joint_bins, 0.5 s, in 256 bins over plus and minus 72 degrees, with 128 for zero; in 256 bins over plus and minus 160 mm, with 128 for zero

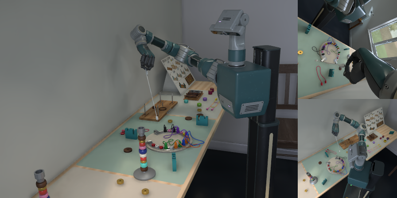R joints 122 78 -93 91 140 -106 -95, 406 -334 335, 29 15 -95, -49 87 -1, 0, tips 18 39 107, 19 51 109, 6 45 62, -10 43 55, -22 42 50. Torso joints 623. Base. Camera 679 1215 699, -17 -93 -32, -98 20 -6

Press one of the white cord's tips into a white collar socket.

128 128 128 128 128 128 128 0 128 128 128 128 128 128 128 128 128 128 128 128 128 128 128 128 128 128 128
